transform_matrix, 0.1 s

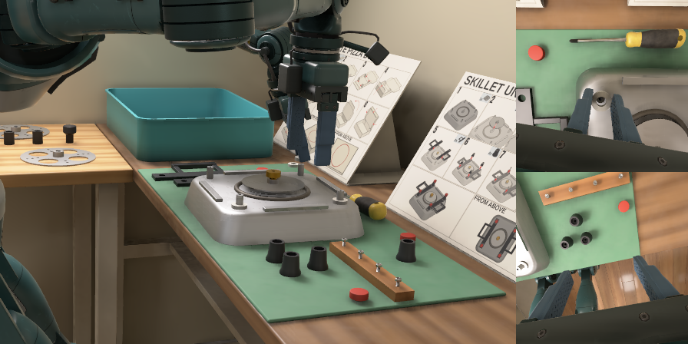R 399 -301 1005, 0 0 -100, 0 -100 0, 80. L 571 82 900, 28 -7 -96, -24 -97 0, 25. Base. Camera -54 -1245 1241, 36 90 -25, 93 -36 6
right matrix: 1.000 -0.003 -0.004 0.399 -0.003 -1.000 0.003 -0.301 -0.004 -0.003 -1.000 1.005; gripper: 0.080
left matrix: 0.930 -0.244 0.276 0.571 -0.234 -0.970 -0.068 0.082 0.285 -0.001 -0.959 0.900; gripper: 0.025
base: 0.000 0.000 0.000

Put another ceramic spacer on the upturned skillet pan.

left matrix: 0.929 -0.244 0.278 0.571 -0.234 -0.970 -0.069 0.082 0.286 -0.001 -0.958 0.889; gripper: 0.000
